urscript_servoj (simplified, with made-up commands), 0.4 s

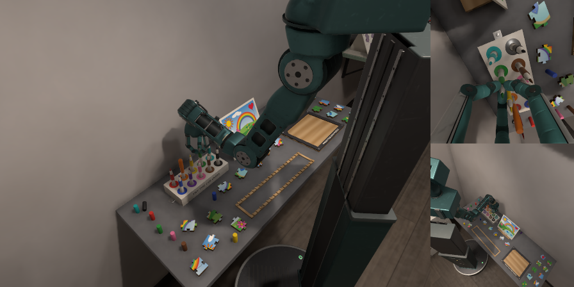R joints 33 18 92 -31 -87 -129, 412 -276 128, -2 4 -100, -3 100 5, 6, tips 0 -11 151, 10 5 152, -10 6 152. Torso joints 786. Base. Camera 204 564 873, 12 -76 -64, -99 -11 -7
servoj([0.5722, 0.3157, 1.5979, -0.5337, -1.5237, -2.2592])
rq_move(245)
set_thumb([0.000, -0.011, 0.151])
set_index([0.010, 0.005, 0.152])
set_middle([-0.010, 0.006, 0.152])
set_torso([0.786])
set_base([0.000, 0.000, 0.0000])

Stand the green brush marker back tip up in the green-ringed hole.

servoj([0.5697, 0.3075, 1.5619, -0.5365, -1.4860, -2.2340])
rq_move(255)
set_thumb([0.000, 0.001, 0.144])
set_index([-0.002, -0.007, 0.143])
set_middle([0.002, -0.007, 0.143])
set_base([0.000, 0.000, -0.0003])
